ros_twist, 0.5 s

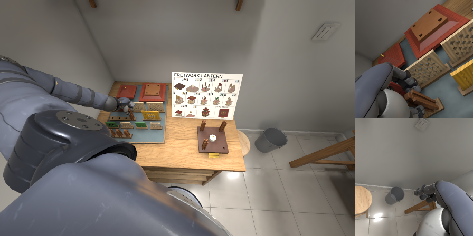R 530 -289 531, 0 0 -100, 100 0 0, 96, tips 15 -12 123, 21 106 124, 4 106 125, -13 107 122, -28 104 102. L 342 575 103, 0 0 -100, -83 -56 0, 22, tips 15 -29 124, 24 -65 125, 7 -66 125, -10 -40 66, -21 -40 59. Base. Head 35 56. Camera 108 41 766, 46 32 -83, 58 -82 0

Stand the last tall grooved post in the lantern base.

right_twist: {linear: {x: 0.000, y: 0.000, z: 0.000}, angular: {x: 0.00, y: 0.00, z: 0.00}}
right_gripper: {position: 0.096}
right_thumb: {thumb_x: 0.000, thumb_y: 0.000, thumb_z: 0.000}
right_index: {index_x: 0.000, index_y: 0.000, index_z: 0.000}
right_middle: {middle_x: 0.000, middle_y: 0.000, middle_z: 0.000}
right_ring: {ring_x: 0.000, ring_y: 0.000, ring_z: 0.000}
right_little: {little_x: 0.000, little_y: 0.000, little_z: 0.000}
left_twist: {linear: {x: 0.000, y: 0.000, z: 0.000}, angular: {x: 0.00, y: 0.00, z: 0.00}}
left_gripper: {position: 0.002}
left_thumb: {thumb_x: 0.001, thumb_y: -0.020, thumb_z: -0.005}
left_index: {index_x: 0.000, index_y: 0.014, index_z: -0.001}
left_middle: {middle_x: 0.001, middle_y: 0.014, middle_z: -0.001}
left_ring: {ring_x: 0.000, ring_y: 0.001, ring_z: -0.003}
left_little: {little_x: -0.001, little_y: 0.001, little_z: -0.002}
cmd_vel: {linear: {x: 0.000, y: 0.000}, angular: {z: 0.000}}
head: {pan: 0.00, tilt: 0.00}
